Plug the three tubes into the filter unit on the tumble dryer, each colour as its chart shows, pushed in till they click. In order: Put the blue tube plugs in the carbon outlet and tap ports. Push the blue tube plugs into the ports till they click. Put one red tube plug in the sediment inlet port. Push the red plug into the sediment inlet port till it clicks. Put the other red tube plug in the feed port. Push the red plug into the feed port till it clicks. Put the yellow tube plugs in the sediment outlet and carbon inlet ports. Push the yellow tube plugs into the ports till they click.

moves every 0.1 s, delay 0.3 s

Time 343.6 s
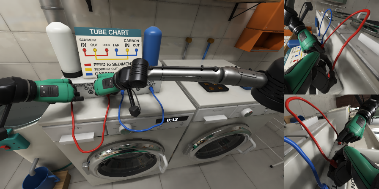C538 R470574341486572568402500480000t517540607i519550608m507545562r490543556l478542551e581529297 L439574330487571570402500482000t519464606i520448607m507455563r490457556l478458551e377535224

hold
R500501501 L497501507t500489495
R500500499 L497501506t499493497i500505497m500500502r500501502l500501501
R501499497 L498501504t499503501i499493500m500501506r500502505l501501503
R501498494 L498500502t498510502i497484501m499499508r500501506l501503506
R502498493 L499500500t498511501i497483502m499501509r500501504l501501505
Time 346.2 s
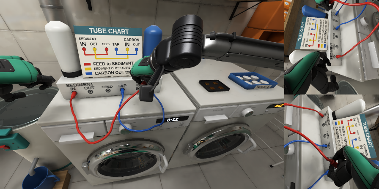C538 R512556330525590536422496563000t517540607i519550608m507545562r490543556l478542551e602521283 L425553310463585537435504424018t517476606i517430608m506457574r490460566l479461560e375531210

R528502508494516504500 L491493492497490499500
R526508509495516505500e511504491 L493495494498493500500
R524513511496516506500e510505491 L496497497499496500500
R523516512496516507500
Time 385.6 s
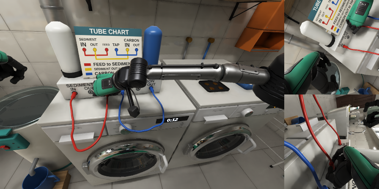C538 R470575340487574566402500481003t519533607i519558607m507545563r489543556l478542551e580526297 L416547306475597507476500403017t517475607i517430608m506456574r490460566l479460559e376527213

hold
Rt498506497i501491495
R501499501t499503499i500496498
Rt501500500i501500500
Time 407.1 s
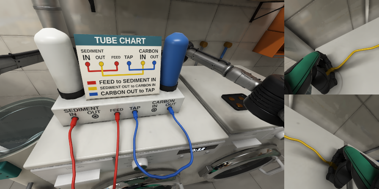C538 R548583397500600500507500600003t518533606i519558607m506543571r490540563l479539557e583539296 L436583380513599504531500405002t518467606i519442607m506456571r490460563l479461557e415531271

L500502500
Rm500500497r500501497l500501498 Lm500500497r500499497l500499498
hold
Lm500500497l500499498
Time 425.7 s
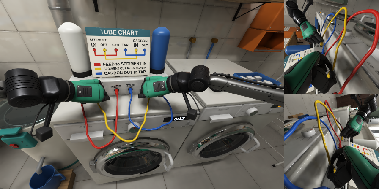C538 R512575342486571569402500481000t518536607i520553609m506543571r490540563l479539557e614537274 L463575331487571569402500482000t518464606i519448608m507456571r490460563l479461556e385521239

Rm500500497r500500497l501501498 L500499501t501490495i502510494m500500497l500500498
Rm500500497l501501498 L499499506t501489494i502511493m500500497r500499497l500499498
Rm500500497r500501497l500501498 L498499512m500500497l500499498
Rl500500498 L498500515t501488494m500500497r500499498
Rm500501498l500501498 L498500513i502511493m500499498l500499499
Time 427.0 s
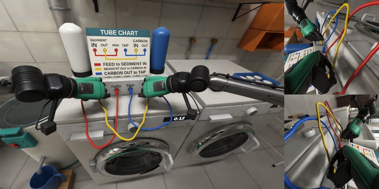C538 R512575342486571569402500481000t517536607i519553609m506545563r490543556l478542551e614537274 L462575335487571569402500482000t518464605i519448607m507455562r490458556l478458551e386521242

L499500509
hold
L498501508
L497501508
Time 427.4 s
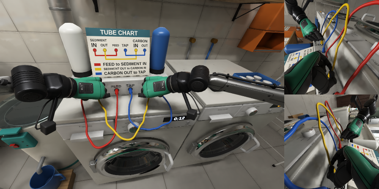C538 R512575342486571569402500481000t517536607i519553609m506545563r490543556l478542551e614537274 L463575335487571569402500482000t518464605i519448607m507455562r490457556l478458551e386521242

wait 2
R499501502 L497501505
R499501504 L498501502
R499501506 L499500500
R499500507 L499501498
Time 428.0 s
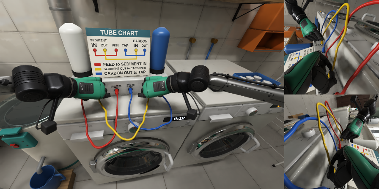C538 R512575342486571569402500481000t517536607i519553609m506545563r490543556l478542551e614537274 L463575335487571569402500482000t518464605i519448607m507455562r490457556l478458551e386521242

L499501499
R500500505501500500500i502491495
R500500505
hold
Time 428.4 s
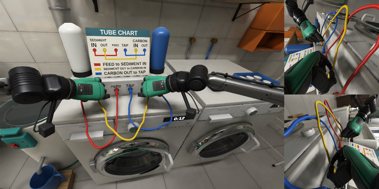C538 R512575343486571569402500481000t517536606i519553608m506545563r490543556l478542551e613537275 L462575334487571570402500482000t518464606i519448608m507455562r490457556l478458551e385522240

Rt501511495i502490494
R499500508t501512494i502488493
R499500510
R499500510i502488493
R500500509
R500500509
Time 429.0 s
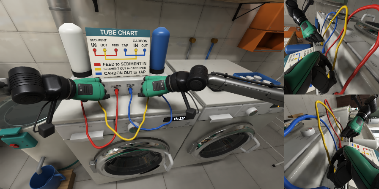C538 R511575344486571569402500481000t518536606i520553608m506545563r490543556l478542551e613537275 L462575334487571569402500482000t518464606i519448608m507455562r490457556l478458551e385522241

R501500508
R500500508
R499500508
R498500508
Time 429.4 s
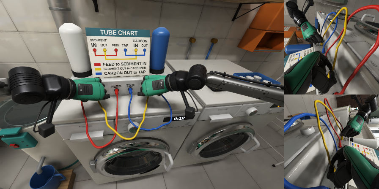C538 R512575345486571569402500481000t518536606i519552608m506545563r490543556l478542551e613537276 L462575334487571569402500482000t518464606i519448608m507455562r490457556l478458551e385522241

R497500507
R499499507
R500499508
R501500509
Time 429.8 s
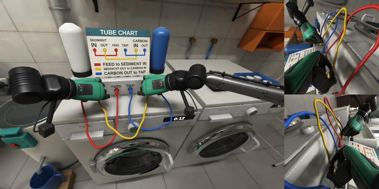C538 R511575345486571569402500481000t518536606i519552608m506545563r490543556l478542551e612537276 L463575334487571569402500482000t518464606i519448608m507455562r490457556l478458551e385522241

R501500509
hold
R499500509
hold
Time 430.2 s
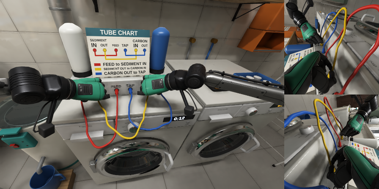C538 R511575346486571569402500480000t518536606i519552607m506545563r490543556l478542551e612537276 L462575334487571569402500482000t518464606i519448608m507455562r490457556l478458551e385522241

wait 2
R500500508t501511496i502491495m500500501r500500501 Lt501491495i502509494m500500501r500500501
R500500507t500502499i500501499m500500502r500500503l501498502 L500501501t500499499i500499497m500500503r500500503l501502502
R500500505t499493501i498513500m500499506r500498508l500499505 Lt499508500i498487499m500501508r500502508l500501504
R500500503t499489501i498517501m500499510r500499506l500498505 L500501500t499511500i498483500r500501506l500502505
R500500499t498488502i498517502m500499508r500499503 L500501499t499513501i498485501
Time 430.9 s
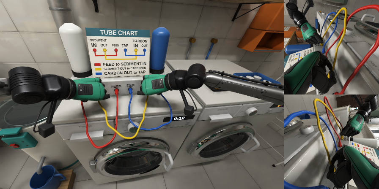C538 R511575346486571569402500481000t518536605i519552607m506545563r490542556l478542551e612537276 L462575334487571569402500482000t518464606i519448608m507455563r490457556l478458551e385522241

R501499495i499507501m500500506r500500502l500500502 L500499497t500507500i499493500m499500505r500500502l500500502
R502495493499502500500t500498500i500501500r500500502l500500502 L500496496500498499500t500502500r500500502l501500502
R501491492498504501500 L500492495499496498500
R501486493497506502500r500500502l501500502 L501486494498493497500m500500501r500501502l500500502
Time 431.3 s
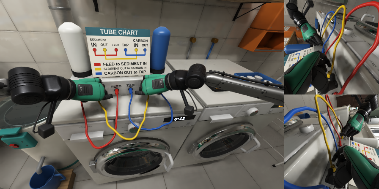C538 R512575345486571569402500481017t517525606i517570608m506544573r490541563l478539556e613537275 L463575333487571569402500482017t517475607i517431608m507456570r490459563l478461556e385521239

R502482493496508503500t500497500i500503500 L501480493497491496500t500503500i500497500l500500502
R505478491495511503500t499492501i499509500r500499501 L499478491497489496500t498509501i499492500
R508477490495513502500t498491502i498509501 L496478489496488496500t499509502i499491502
R514479489495514501500t499493502 L491479486496486497500
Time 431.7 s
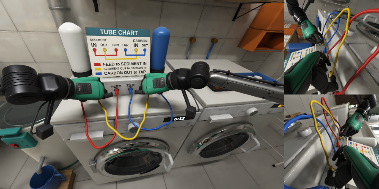C538 R512570342490573567401497489018t517524606i517570608m506544575r490541566l479539559e614536274 L463570330484573566404503473018t517476606i517429607m506456574r490460566l478461559e384521238

R519481489495515501500 L486481483495484497500e497490486
R524483488495517500500 L482482480495483498500
R526483487495518499500 L480483479495482499500
R527483487495518499500 L479484479495482499500
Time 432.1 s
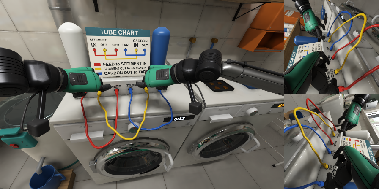C538 R518561337501578563401494510032t516515608i516579609m506544575r490540566l479540559e617533270 L459561324475578558412506454031t516485608i516421609m506456574r490460566l479461560e383518233

R526483488495517499500 L478484479494482499500
R525485488495516498500 L480484480494483499500
R523486489495515498500 L482486482495485500500
R518489492496512499500 L486489487496488500500
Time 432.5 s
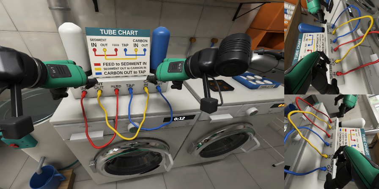C538 R530554332517582555406496535032t516514608i516579609m506544575r490540566l479540559e620532265 L449554315464582544427504432032t516485608i516420609m506456574r490460566l479461560e381516226

R511493494497508499500 L491493491497492500500
R505496497 L496496496
hold
R500500500500500500500
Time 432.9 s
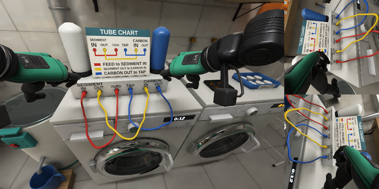C538 R538550328527585546414499551032t516514608i516579609m506544575r490540566l479540559e621531263 L443550309458585533440501420032t516485608i516420609m506456574r490460566l479461560e380515223

R500500500
hold
hold
hold
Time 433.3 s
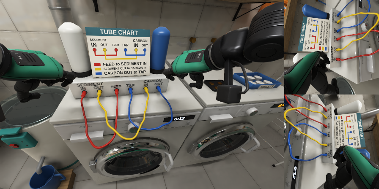C538 R538550327527585546414500552032t516514608i516579609m506544575r490540566l479540559e621530263 L443550308458585532440500420032t516485608i516420609m506456574r490460566l479461560e381515223

R500499500
hold
hold
R500500500
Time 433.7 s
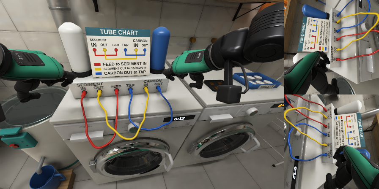C538 R538550327527585546414500552032t516514608i516579609m506544575r490540566l479540559e621530263 L443550308458585532440500420032t516485608i516420609m506456574r490460566l479461560e381515223

hold
hold
hold
hold
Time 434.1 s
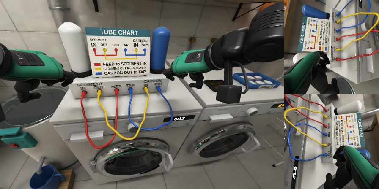C538 R538549327527585546414500552032t516514608i516579609m506544575r490540566l479540559e621530263 L443550308458585532440500420032t516485608i516420609m506456574r490460566l479461560e381515223

done
